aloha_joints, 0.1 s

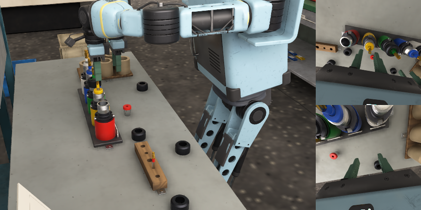R joints 101 49 -109 119 -100 73 -108, 376 -217 141, 1 0 -100, 0 -100 0, 54. L joints 101 10 -97 78 -88 83 -115, 489 5 208, 0 -1 -100, -6 -100 1, 32. Torso joints 506. Base. Camera 650 1184 727, -27 -84 -48, -95 31 0
[1.768, 0.170, -1.692, 1.367, -1.532, 1.452, -2.005, 0.29, 1.760, 0.858, -1.904, 2.086, -1.740, 1.283, -1.886, 0.49, 0.506, 0.000, 0.000, 0.000]

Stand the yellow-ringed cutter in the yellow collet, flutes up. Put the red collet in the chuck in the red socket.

[1.784, 0.273, -1.688, 1.486, -1.530, 1.460, -1.990, 0.29, 1.739, 0.801, -1.899, 2.067, -1.754, 1.279, -1.843, 0.49, 0.506, 0.000, 0.000, 0.000]
